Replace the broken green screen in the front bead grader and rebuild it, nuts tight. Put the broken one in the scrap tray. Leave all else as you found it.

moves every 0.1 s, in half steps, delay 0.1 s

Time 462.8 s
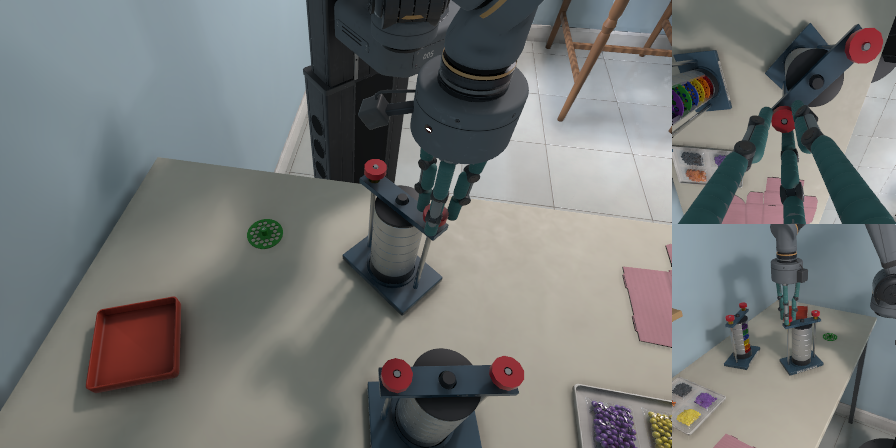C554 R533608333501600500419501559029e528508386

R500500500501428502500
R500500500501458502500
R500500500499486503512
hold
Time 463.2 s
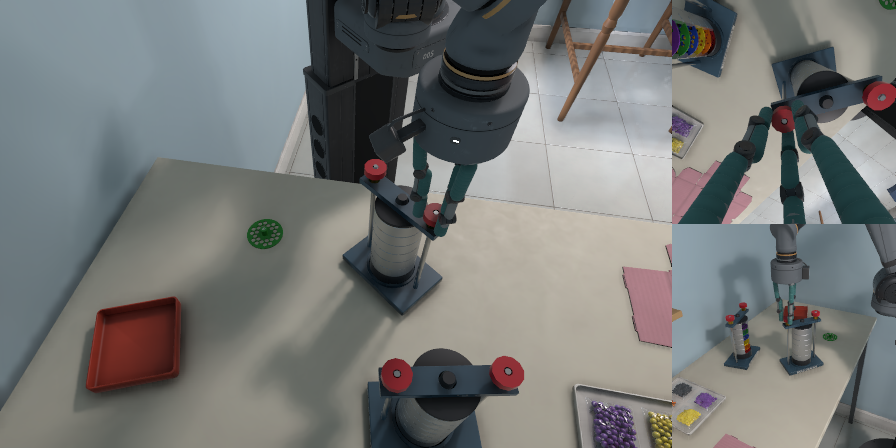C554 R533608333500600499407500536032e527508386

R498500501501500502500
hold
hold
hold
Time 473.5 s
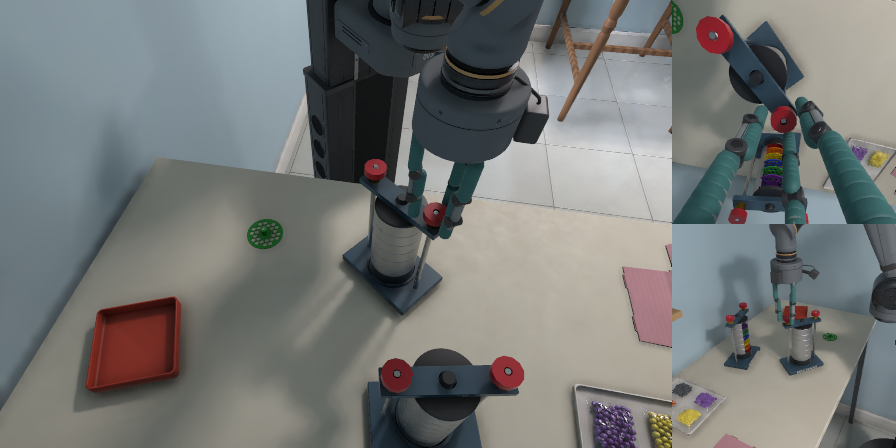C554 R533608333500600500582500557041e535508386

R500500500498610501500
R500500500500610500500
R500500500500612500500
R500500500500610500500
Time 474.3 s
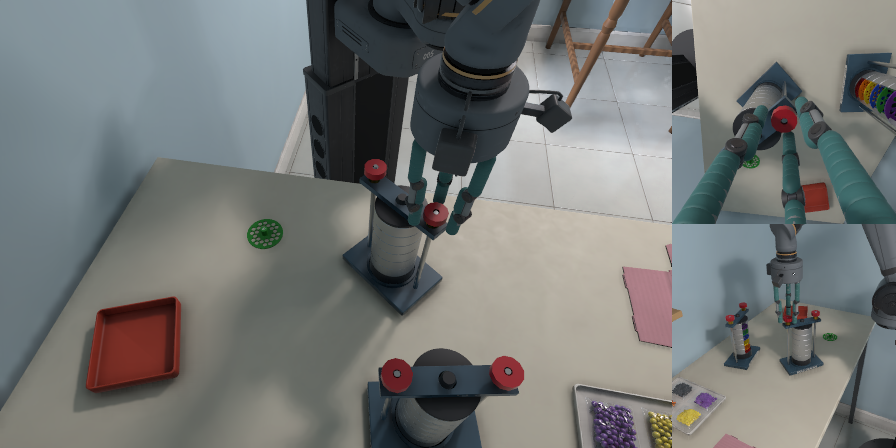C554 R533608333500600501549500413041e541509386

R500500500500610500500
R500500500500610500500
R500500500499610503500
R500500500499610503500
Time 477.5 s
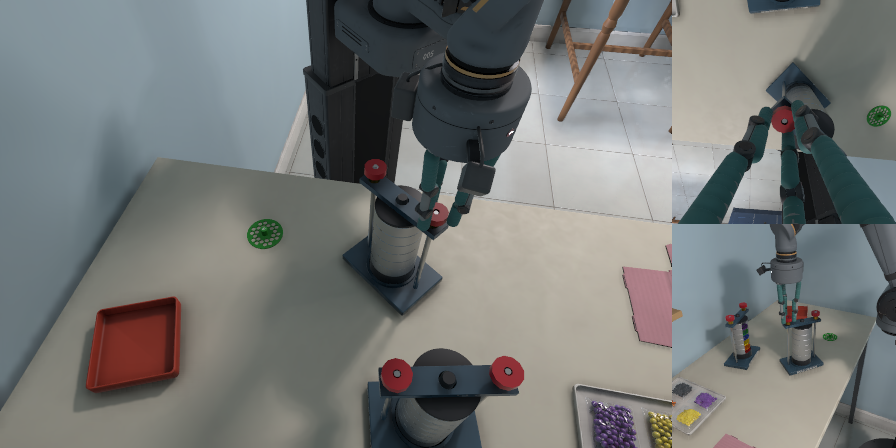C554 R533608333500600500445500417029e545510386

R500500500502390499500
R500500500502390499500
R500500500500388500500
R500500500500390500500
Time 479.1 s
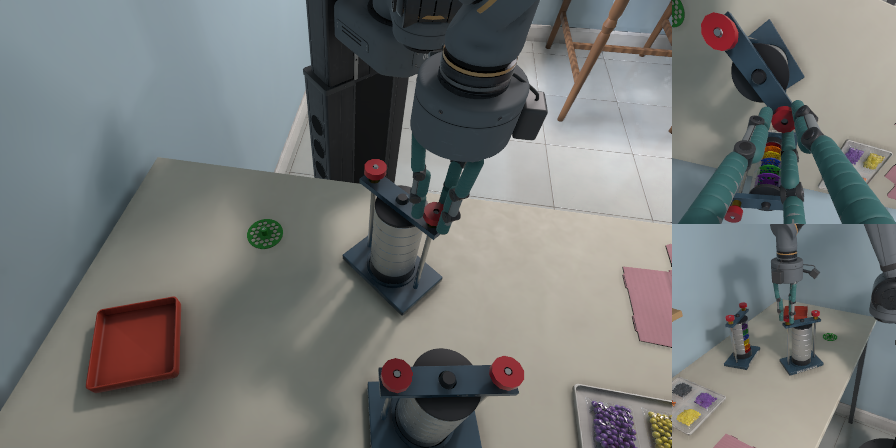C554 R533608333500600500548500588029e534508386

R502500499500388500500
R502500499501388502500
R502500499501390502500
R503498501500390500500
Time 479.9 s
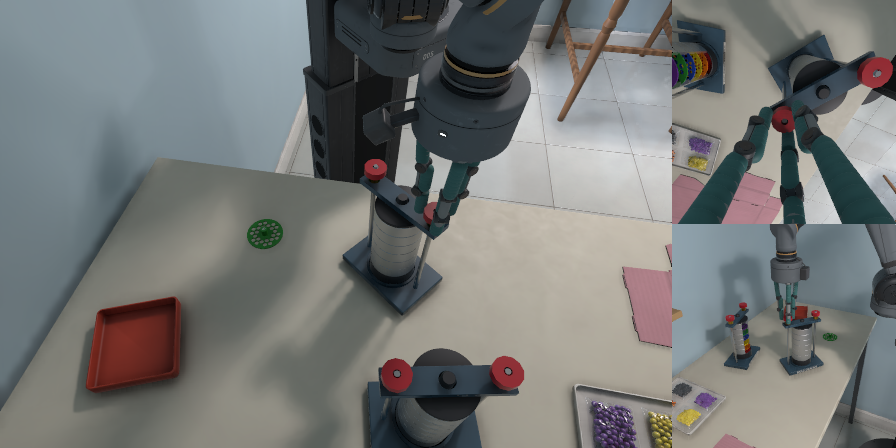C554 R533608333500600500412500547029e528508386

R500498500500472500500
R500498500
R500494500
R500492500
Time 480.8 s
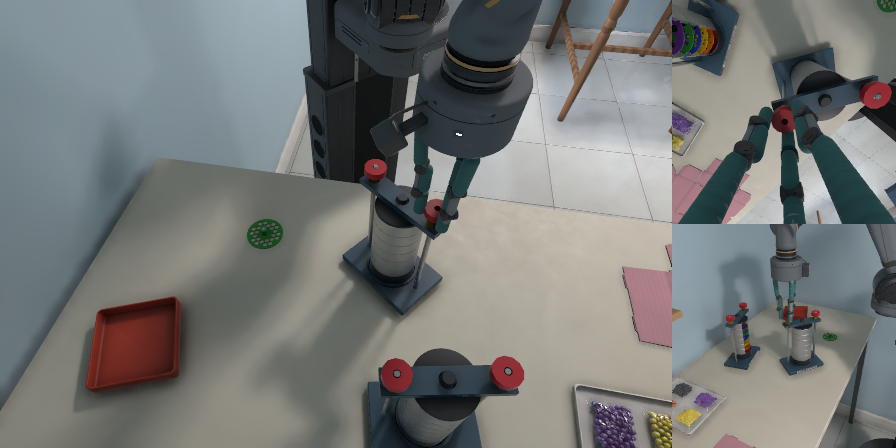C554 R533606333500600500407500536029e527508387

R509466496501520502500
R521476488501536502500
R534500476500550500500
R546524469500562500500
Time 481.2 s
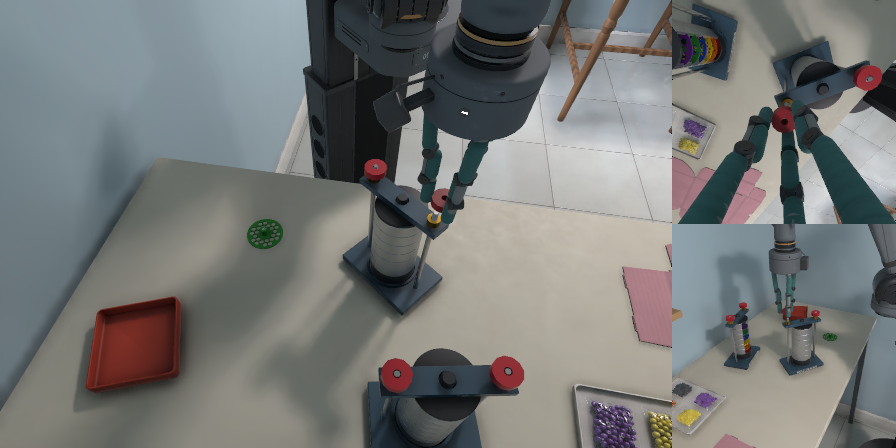C554 R536600331500600500416500554029e530508386

R553548464500578500500
R558566462498592501500
R558576462498598501500
R556578463496598500500
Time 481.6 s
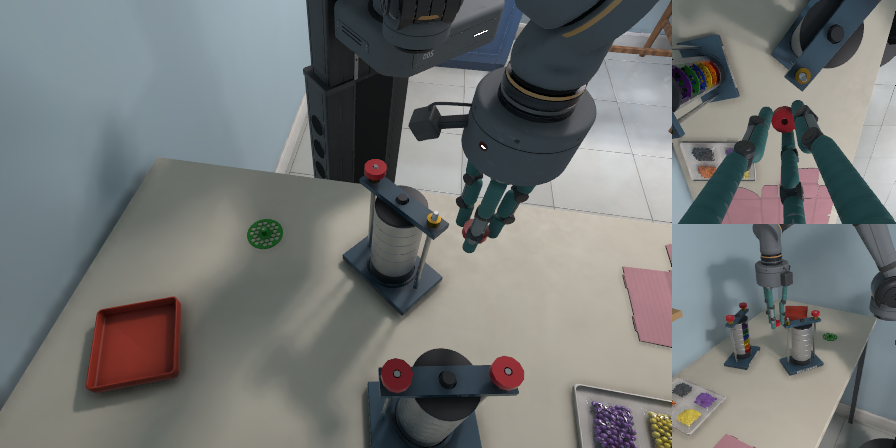C554 R549614323500600501472499596029e540514374

R554578464496598500500
R553578466497600499500
R553582466497600499500
R553582464498600501500
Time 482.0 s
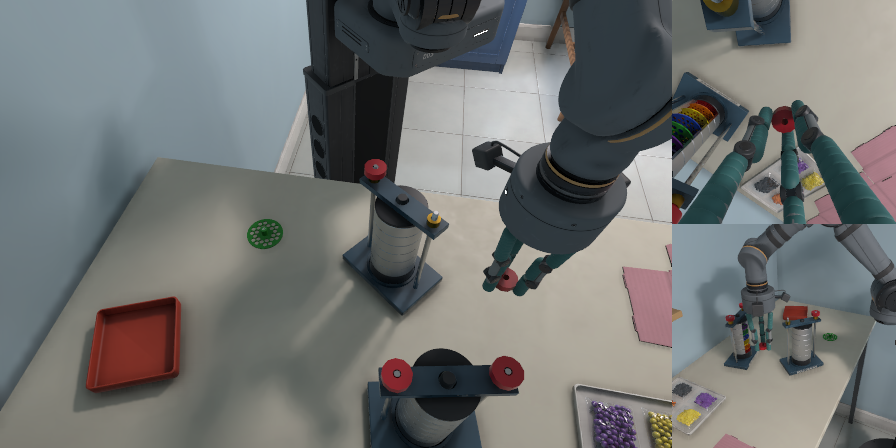C554 R561631316500600501544499590029e550524363

R553580464498600501500
R551580467496598500500
R546580469496592500500
R537574475497584499500
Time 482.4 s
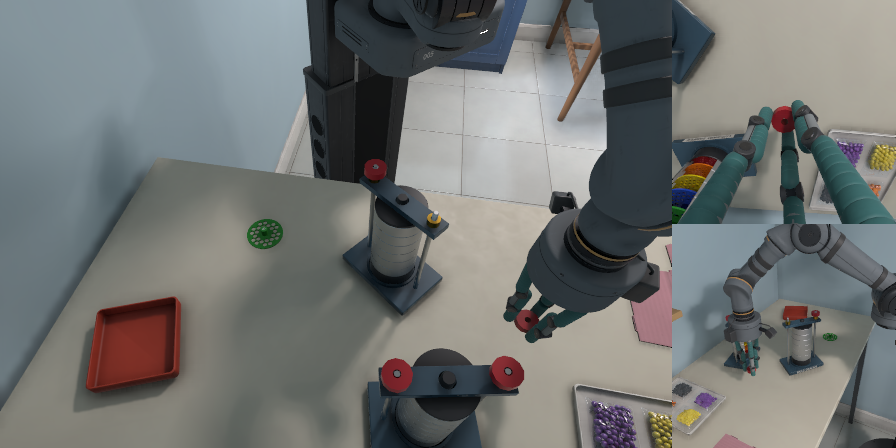C554 R571647310500600501589500545029e560539353

R523560482497564499500
R510544492496544500500
R501530497497522499500
R500520500
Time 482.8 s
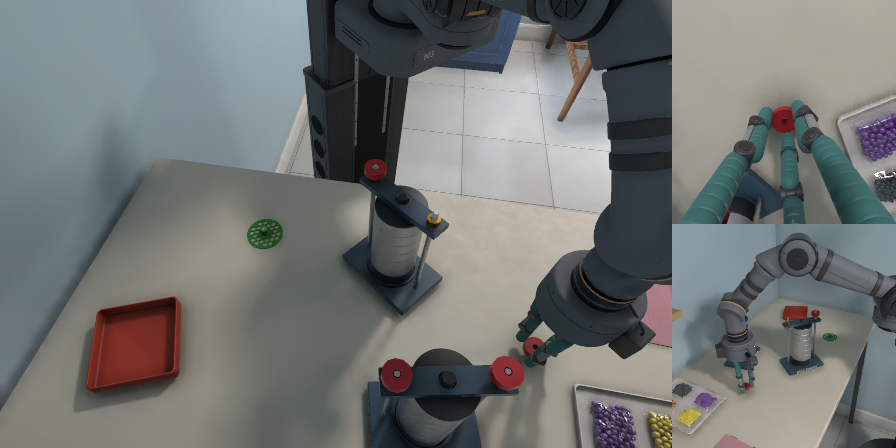C554 R575659307500600500600500503029e563547350

R499512498500502500500
R499504498500500500515
hold
hold
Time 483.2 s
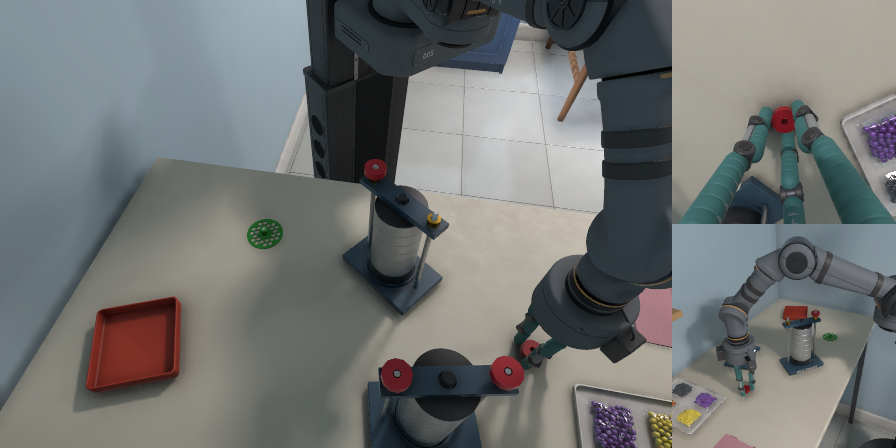C554 R575661306500600500600500502033e563548350

hold
hold
hold
R502486499
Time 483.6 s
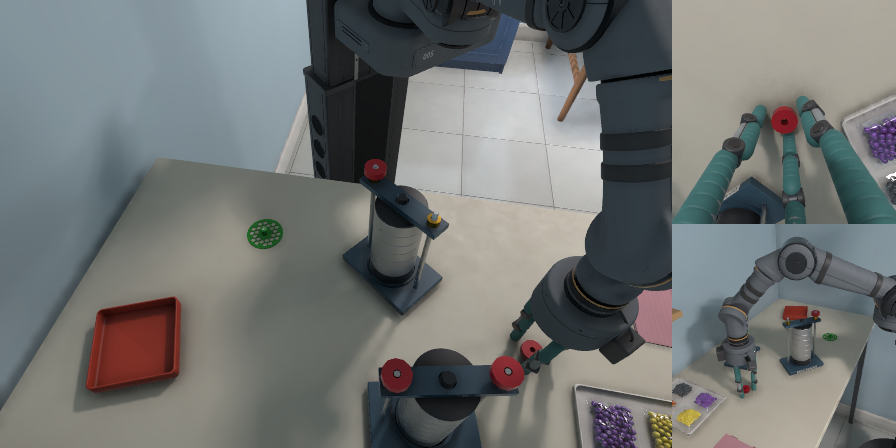C554 R575661306500600500600500502044e563548350

R500468500500504500500
R499446503500530500500
R497428503500558500500
R495412504501578502500
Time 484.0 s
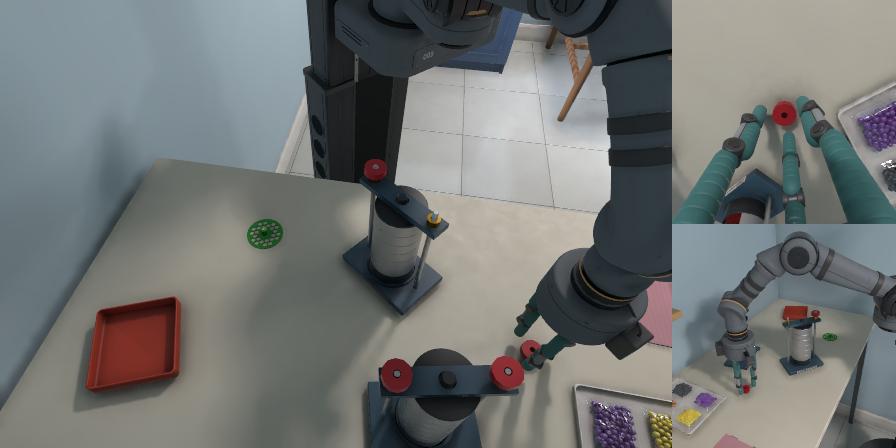C554 R575650307501600500598499480044e563541353

R488406509501588502500
R482404515500594500500
R474408521500596500500
R464414529503596501500
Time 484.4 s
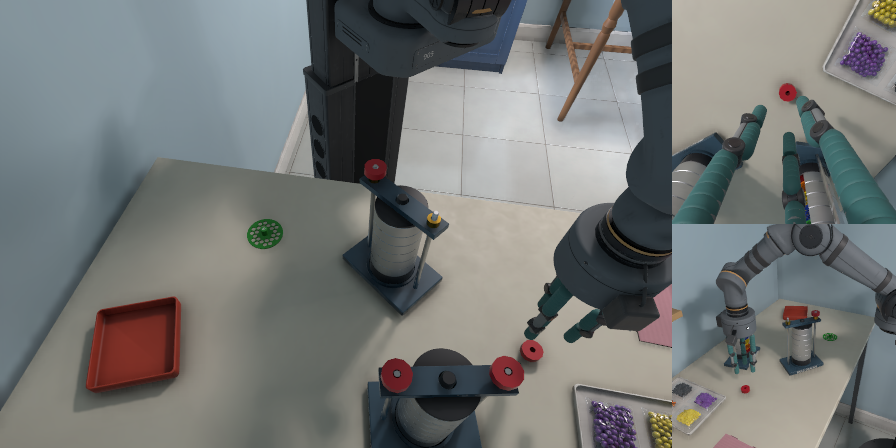C554 R571629309501600499563499422044e561529362

R456420535503594501500
R448428542500596500500
R442434549501596502500
R435442553503594501500
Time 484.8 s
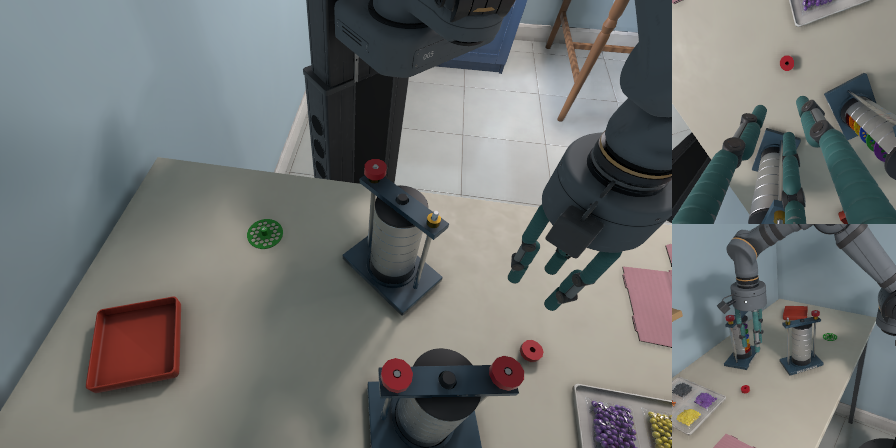C554 R560613318500600499496499400044e556518374

R431452555503594501500
R428458556502596499500
R428462558502596499500
R426466559503594501500
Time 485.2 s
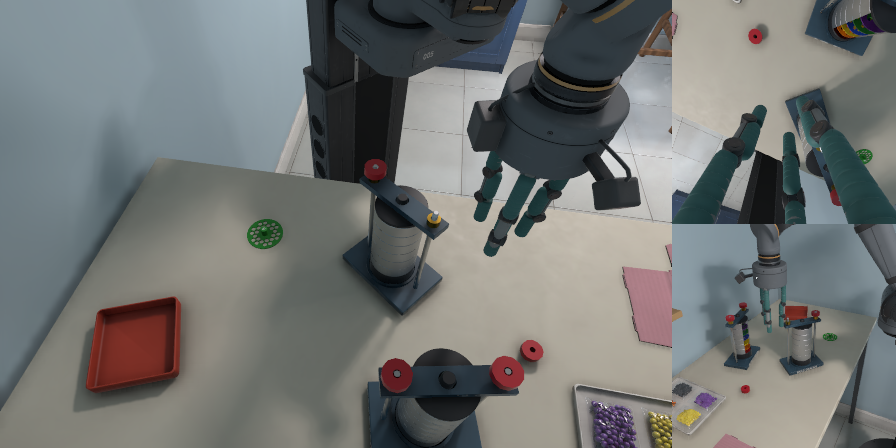C554 R547604328501600499438499422044e551511387

R425470560503594501500
R423474560503596501500
R423476560503596501500
R423484560503592501500
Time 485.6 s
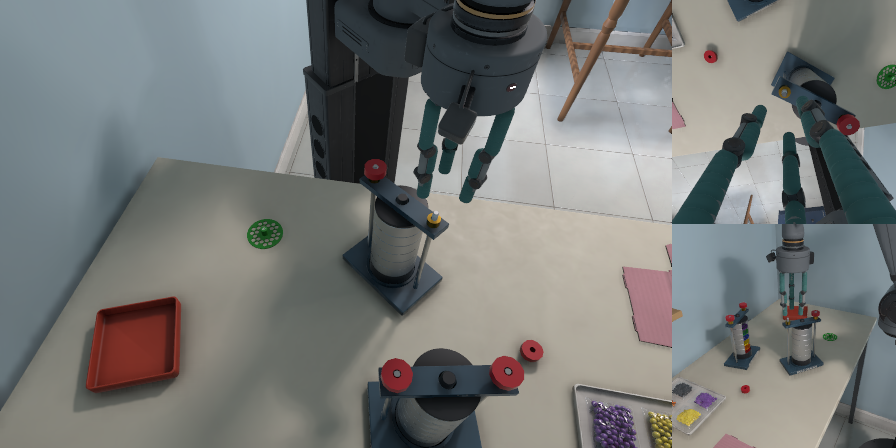C554 R528597343501600499400500491044e547507397

R428492558503586501500
R441504547503574501500
R456514535503558501500
R473522519503536501500
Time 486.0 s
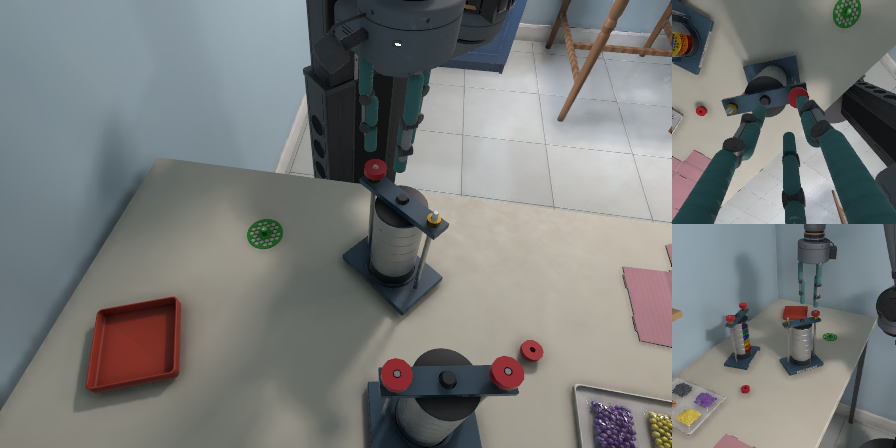C554 R516597353500600499411501545044e544506402

R490522506503516501500
R499514503503506501500
R500506500500502500500
hold
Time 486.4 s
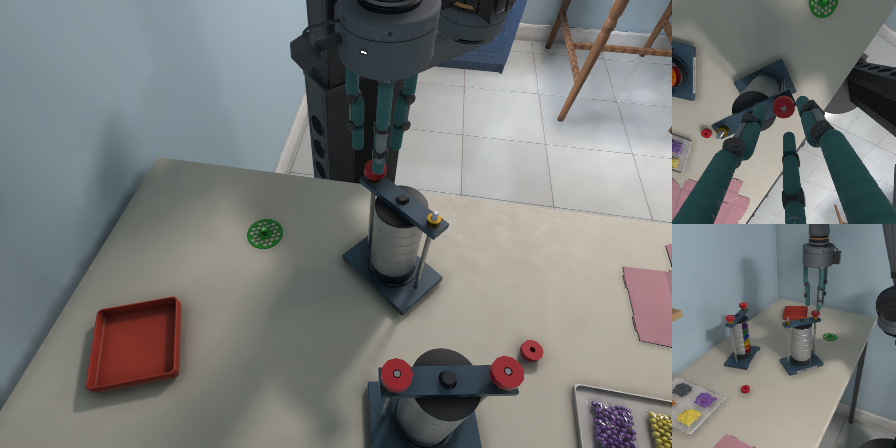C554 R514600354500600500415500553044e543506401

hold
R499510498501510502500
R499520498501522502500
R500528500500522500500
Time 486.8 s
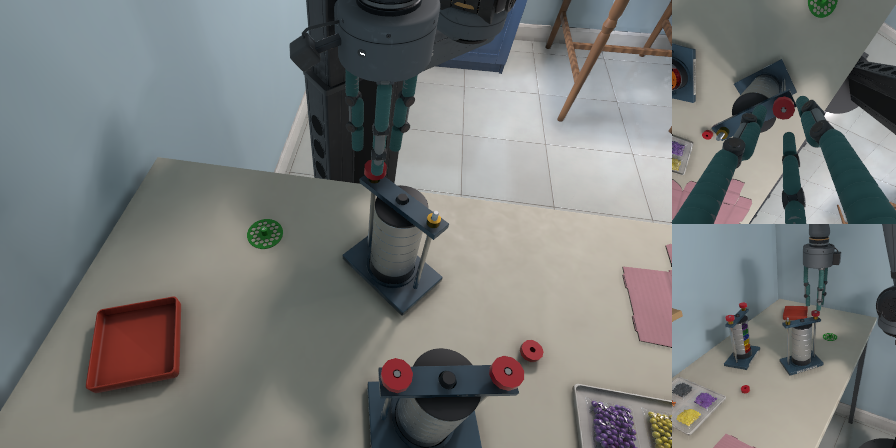C554 R514602354500600500418500557044e543506400

R500532500500514500500
R500530500500506500500
R499522498
R500512500
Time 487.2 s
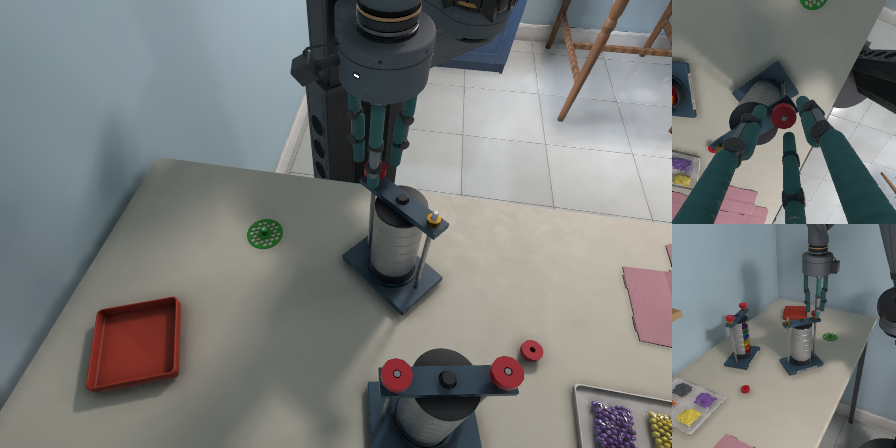C554 R514608354500600500423500564044e542508398

hold
hold
R500500500498500501476
hold
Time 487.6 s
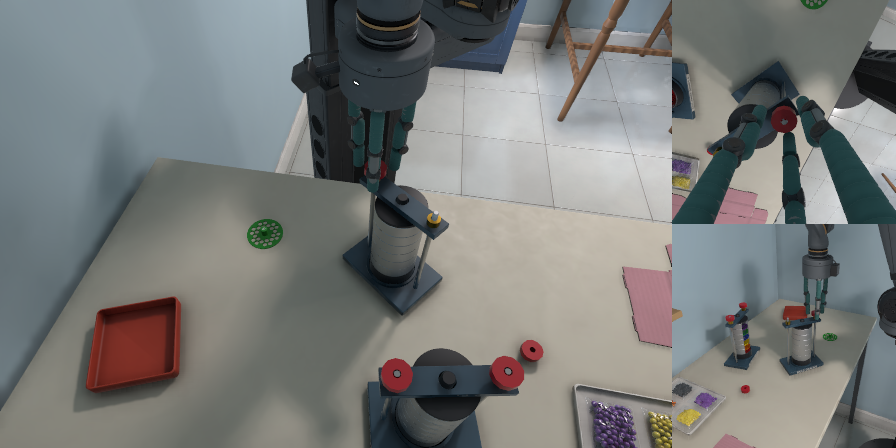C554 R514609354500600500423500564044e542508398

hold
hold
hold
hold
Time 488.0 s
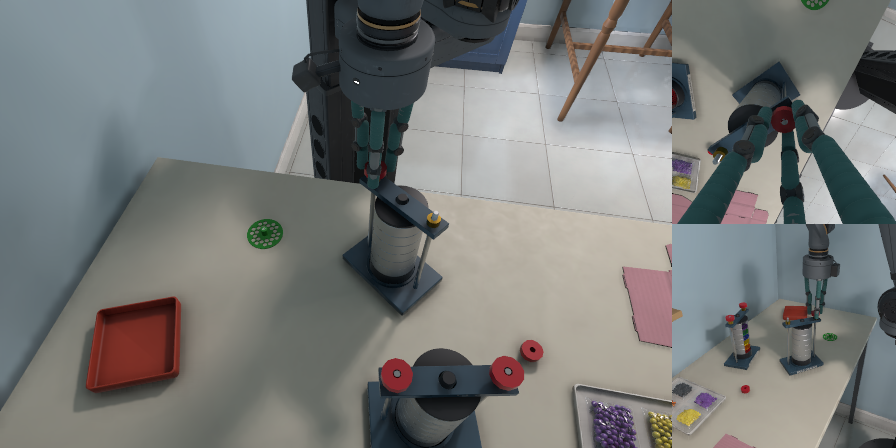C554 R514609354500600500423500564030e542508398

hold
hold
hold
R500502500
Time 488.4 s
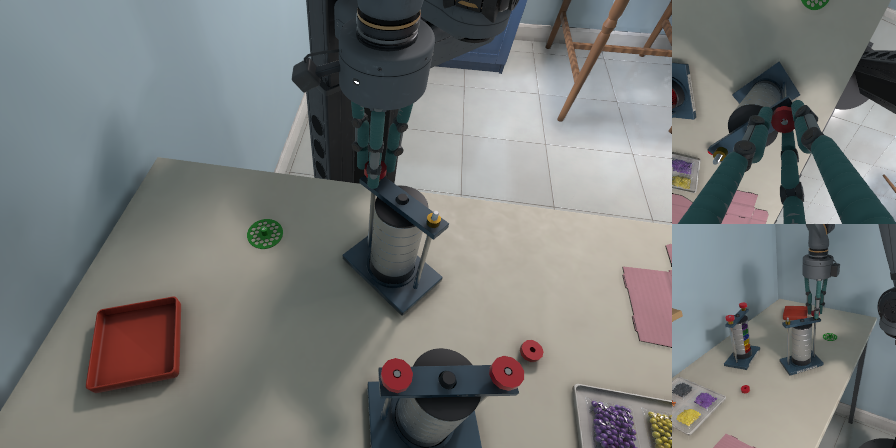C554 R514609354500600500423500564029e542508398

R500504500502498499500
R500504500502478499500
R500504500502456499500
R500504500502446499500
R500504500502446499500
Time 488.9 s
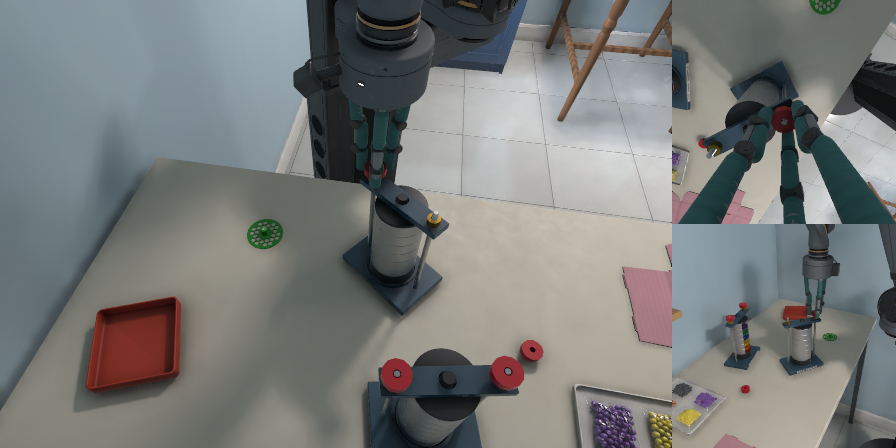C554 R514609354500600500412500547029e542507398

R500504500502466499500
hold
hold
R500504500502468499500
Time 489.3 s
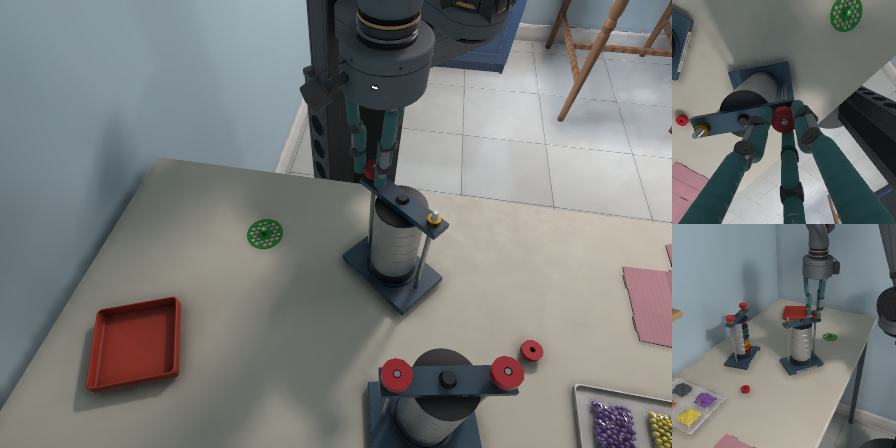C554 R514609354500600499404500529029e542507398

R500504500502436499500
R500504500502412499500
R500504500502398499500
R498504501503390501500
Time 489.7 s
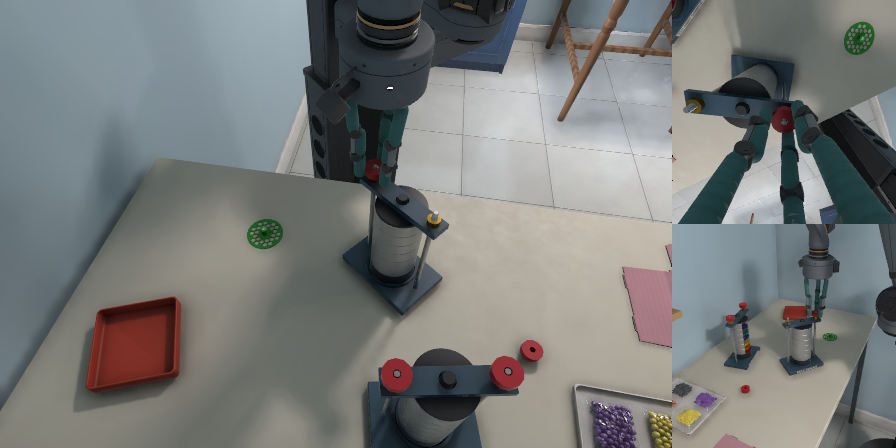C554 R514609354500600499405500469029e541507398

R498504501503388501500
R498504501503388501500
R497504499503388501500
R497504499503388501500
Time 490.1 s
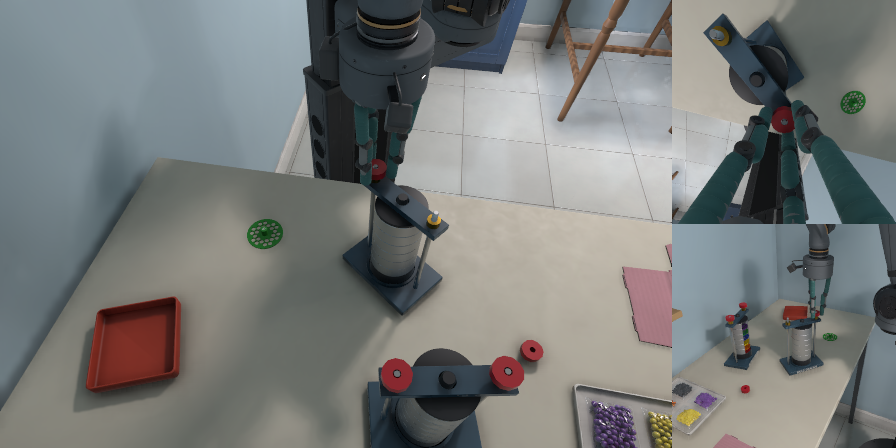C554 R514609354500600499450499414029e540506399

R497504499503386501500
R497504499503386501500
R497504499501388502500
R497502499501388502500
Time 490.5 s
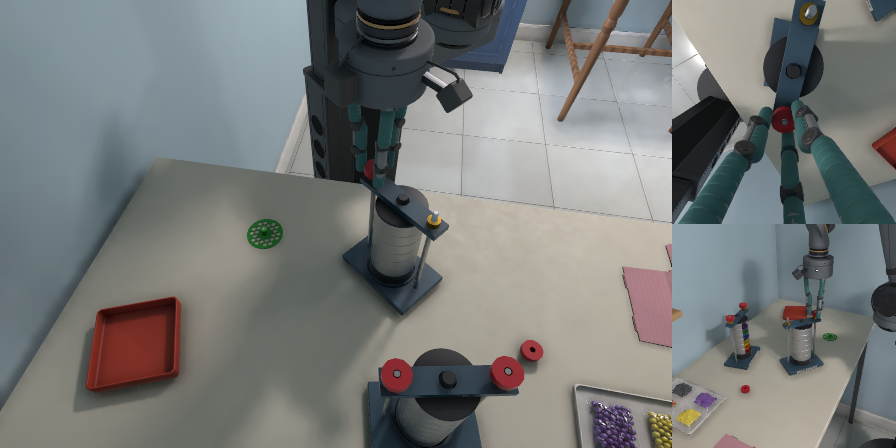C554 R514609354500600500530500405029e538505399

R497502499501388502500e482496503
R497502499500388500500
R497502499502388499500
R499502498503386501500
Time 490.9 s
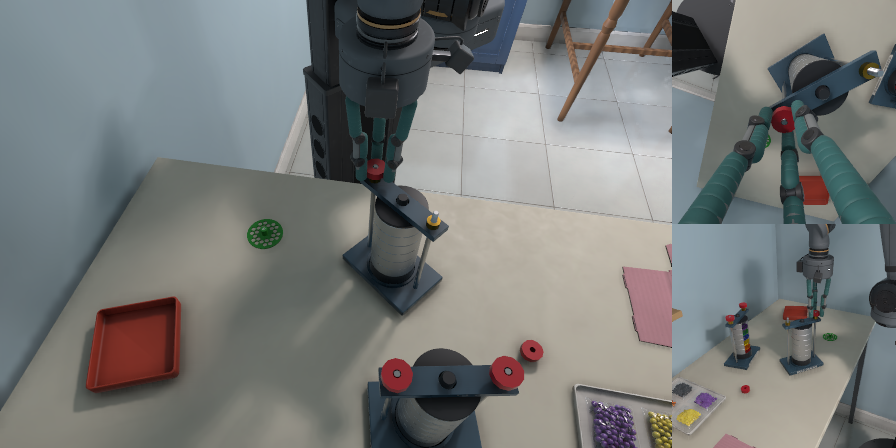C554 R514609354500600500595500468029e535504400

R499502498502388499500
R499502498502388499500
R499502498503388501500
R499502498503388501500
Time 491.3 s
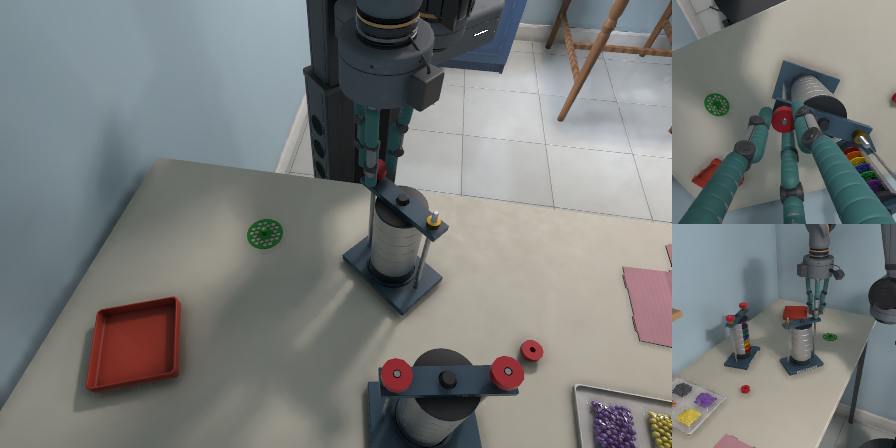C554 R514609354500600500587500549029e531504401

R499502498502390499500
R499502498502390499500
R499502498503388501500
R499502498501388502500
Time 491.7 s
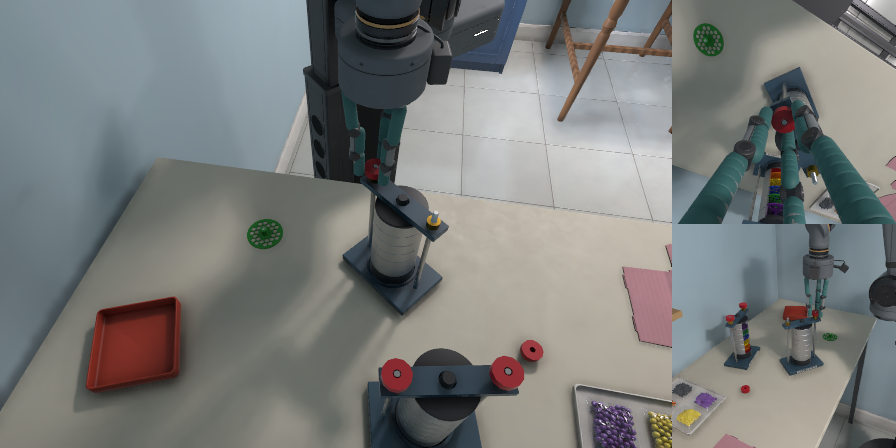C554 R514609354500600500522500598029e527504403

R499502498501388502500
R499502498503390501500
R500502500503394501500
R500502500500406500500
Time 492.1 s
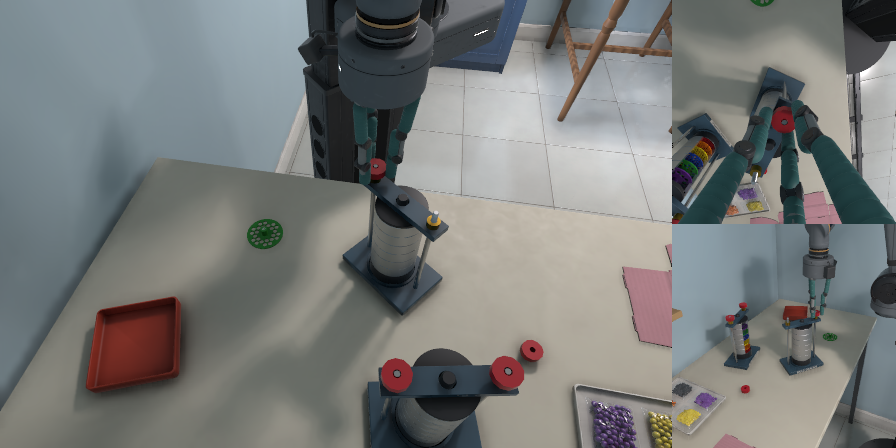C554 R514609354500600500443500582029e523504403

R500502500500426500500
R500502500500458500500
R500502500500484500512
hold
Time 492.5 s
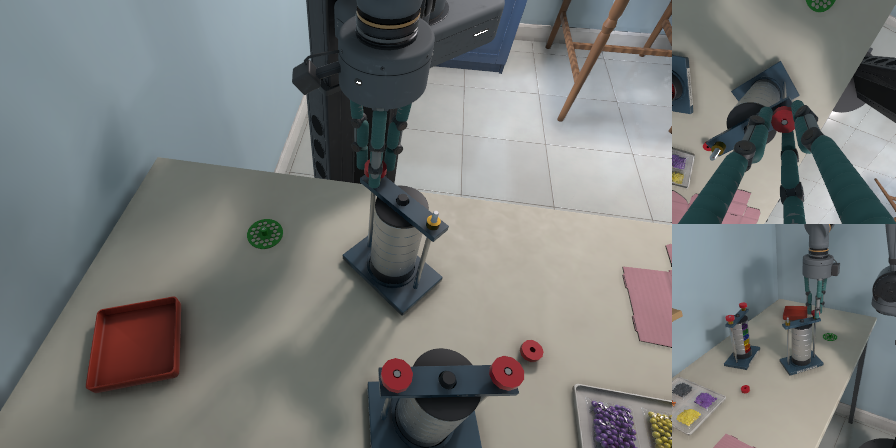C554 R514609354500600500418500557029e521504404

hold
hold
hold
hold
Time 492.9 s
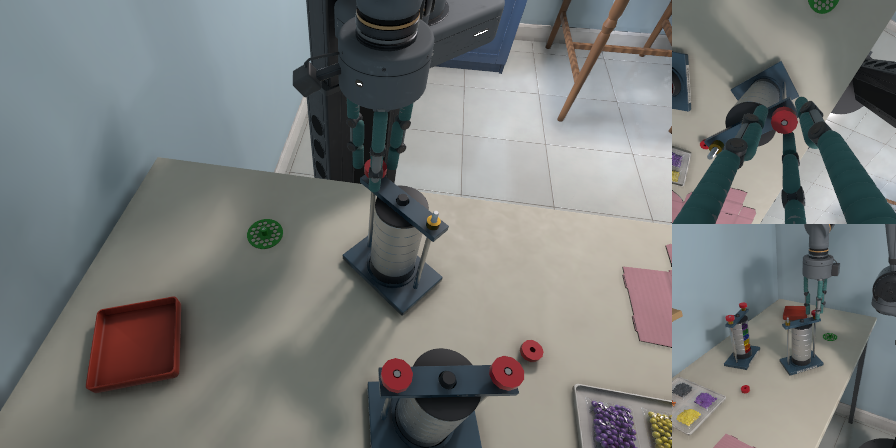C554 R514609354500600500418500557041e521504404

R500500500500530500500
R500500500500562500500
R500500500501586502500
R500500500501602502500
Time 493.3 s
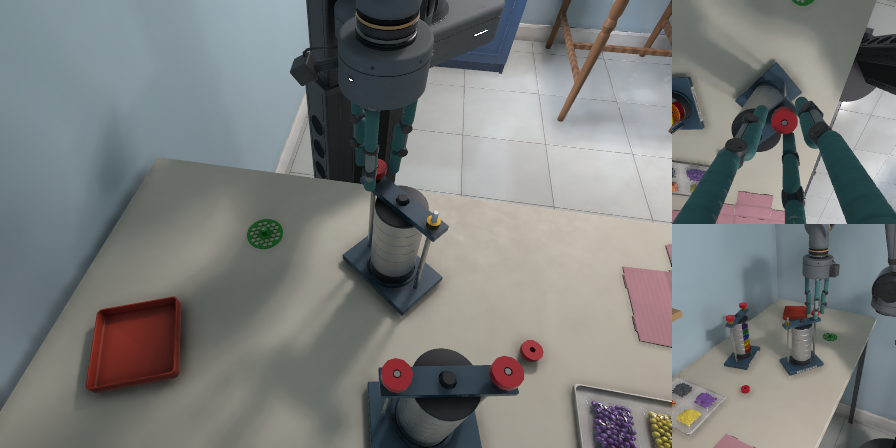C554 R514609354500600500447500585041e523504403

R500500500500608500500
R500500500498612501500
R500500500498612501500
R500500500500610500500
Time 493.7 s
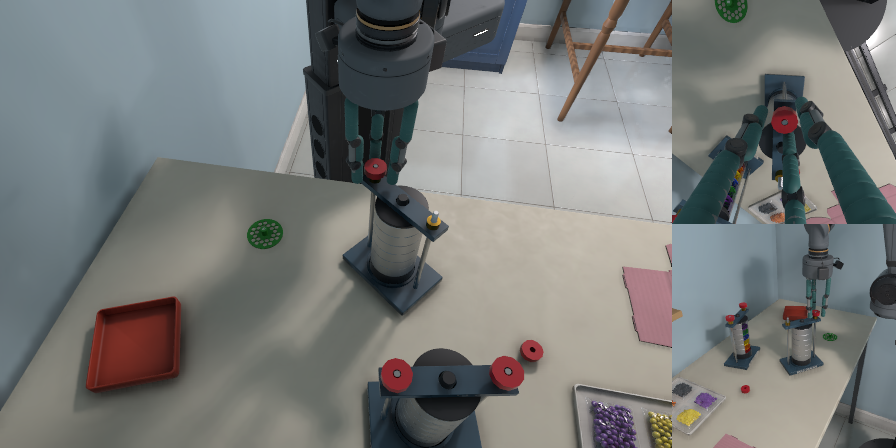C554 R514609354500600500526500596041e527504403

R500500500500610500500
R499500498501610502500
R500498500501610502500
R500500500498610501500
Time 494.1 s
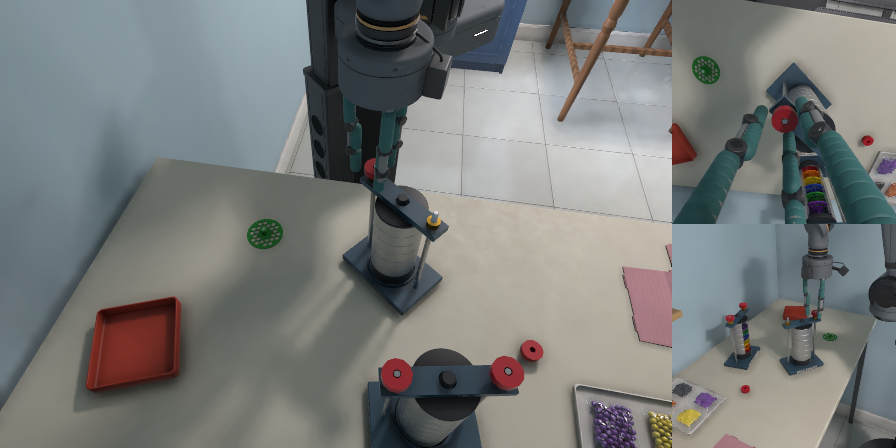C554 R514609354500600500593500536041e531504401

R500500500498610501500
R500500500500610500500
R500500500501610502500
R500500500501610502500
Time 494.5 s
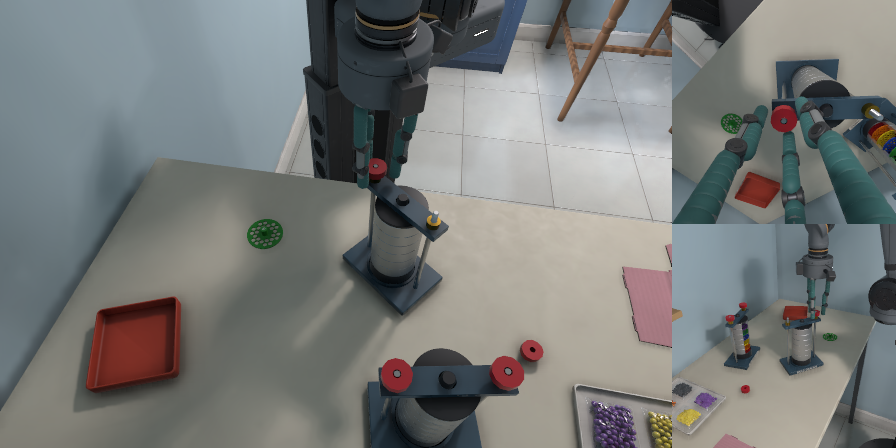C554 R514609354500600500593500464041e534504400

R500500500498610501500
R500500500498610501500
R500500500498612501500
R500500500501612502500
